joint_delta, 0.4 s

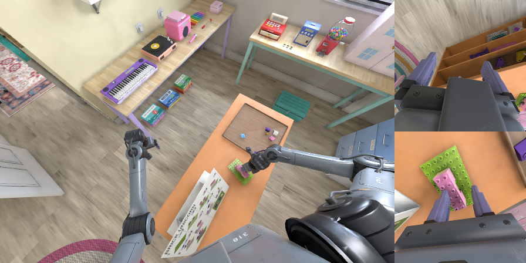R joints -8 66 -43 109 -45 -38 -81, 211 -366 859, 0 0 -100, 2 -100 0, 44. L joints 18 -3 -11 79 3 -97 9, 529 155 959, 0 0 -100, 0 -100 0, 94. Torso joints 702. Base. Camera 215 -23 1731, 37 -16 -92, -39 -92 0

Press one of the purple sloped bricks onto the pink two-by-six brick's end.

R460507574461489542843500 B500500500
